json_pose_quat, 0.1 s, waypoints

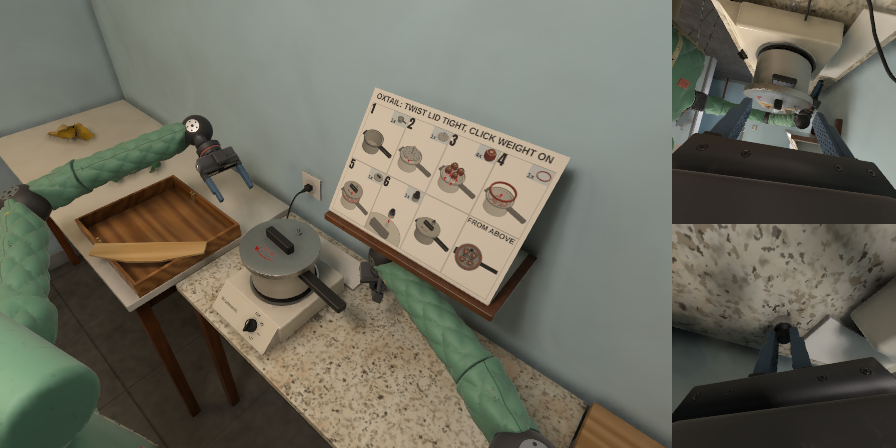R 833 -49 817, 25 23 -94, -67 74 0, 17. L 687 361 1039, -11 -81 -58, 99 -13 0, 85. Camera 173 -434 1716, 58 48 -66, 64 -76 1
{"right": {"position": [0.833, -0.049, 0.817], "rotation": [0.163, -0.355, 0.918, 0.063], "gripper": 0.017}, "left": {"position": [0.687, 0.361, 1.039], "rotation": [0.304, 0.669, 0.584, -0.345], "gripper": 0.085}}

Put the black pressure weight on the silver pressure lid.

{"right": {"position": [0.810, -0.069, 0.817], "rotation": [0.161, -0.354, 0.919, 0.062], "gripper": 0.000}, "left": {"position": [0.687, 0.361, 1.038], "rotation": [0.303, 0.668, 0.588, -0.341]}}
